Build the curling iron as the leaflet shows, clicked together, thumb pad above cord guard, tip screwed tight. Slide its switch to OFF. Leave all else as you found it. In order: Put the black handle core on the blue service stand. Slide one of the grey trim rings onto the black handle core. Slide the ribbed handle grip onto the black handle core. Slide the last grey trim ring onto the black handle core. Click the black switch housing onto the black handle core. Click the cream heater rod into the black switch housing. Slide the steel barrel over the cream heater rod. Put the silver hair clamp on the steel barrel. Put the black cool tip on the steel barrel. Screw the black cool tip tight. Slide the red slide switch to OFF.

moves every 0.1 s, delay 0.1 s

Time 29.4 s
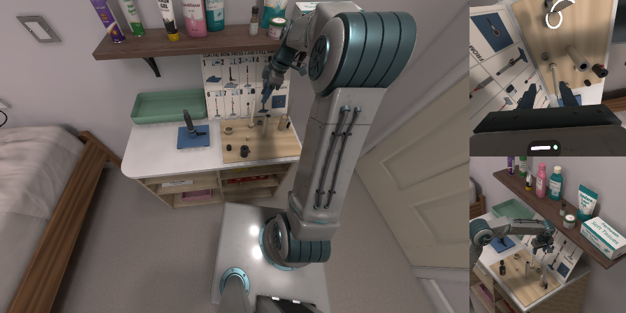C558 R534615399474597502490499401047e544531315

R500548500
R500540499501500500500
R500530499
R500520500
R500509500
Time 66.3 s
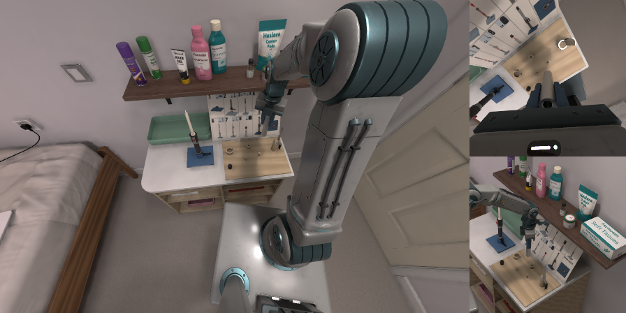C558 R537631379500600500592500460024e540527304

R500480500e500479500
R500481500e500479501
R500484500e500480502
R500489500e500485502
R500495500
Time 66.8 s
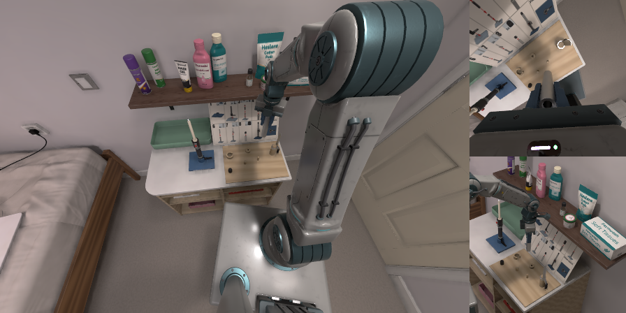C557 R537633379500600500592500460024e540527305

hold
hold
hold
hold
R495491500
R487483500
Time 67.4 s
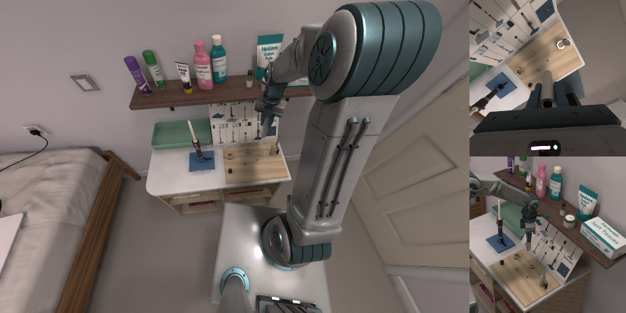C558 R537633379500600500592500460024e540526305

R472479499
R459478499
R450477500
R445476499
R443476499
